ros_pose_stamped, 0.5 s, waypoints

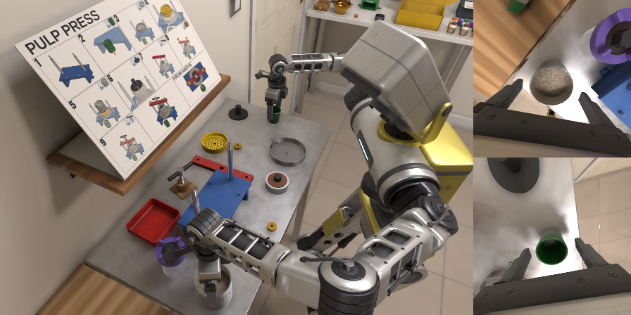R 274 -500 51, -1 0 -100, -46 -89 0, 86. L 499 230 107, 0 0 -100, 5 -100 0, 110. Base. Camera 439 612 894, -1 -71 -71, -100 2 -1
right_pose: {position: {x: 0.2736, y: -0.5001, z: 0.0512}, orientation: {x: -0.972, y: 0.236, z: 0.004, w: 0.001}}
right_gripper: {position: 0.0865}
left_pose: {position: {x: 0.4989, y: 0.2303, z: 0.1070}, orientation: {x: 1.000, y: 0.025, z: -0.001, w: 0.000}}
left_gripper: {position: 0.1100}
base: {forward: 0.0000, left: 0.0000, turn_left: 0.000}

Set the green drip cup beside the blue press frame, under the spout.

right_pose: {position: {x: 0.2738, y: -0.5002, z: 0.0361}, orientation: {x: -0.972, y: 0.236, z: 0.000, w: -0.001}}
left_pose: {position: {x: 0.4990, y: 0.2303, z: 0.1069}, orientation: {x: 1.000, y: 0.025, z: -0.001, w: 0.000}}
base: {forward: -0.0002, left: 0.0001, turn_left: 0.000}
